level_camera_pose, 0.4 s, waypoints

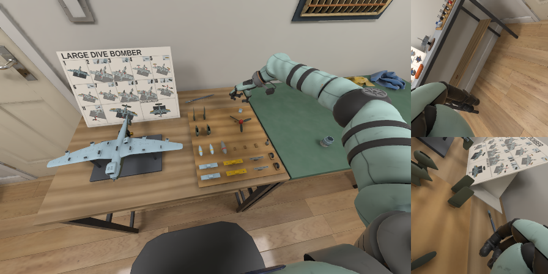R 166 431 532, -3 100 1, -96 -3 29, 15, tips 14 20 90, 14 59 91, 5 36 62. L -560 435 -104, 5 98 -21, 100 -5 3, 81, tips 13 10 103, 18 -89 104, 3 -90 105. Base. Camera 1338, 2 80 60, 100 -3 0
R541608383497600501404497529015t500500500i500500500m500500500 L360609224505598479600495503081t500500500i500500500m500500500 B500500500

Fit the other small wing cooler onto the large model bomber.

R548619388495600502406494533016
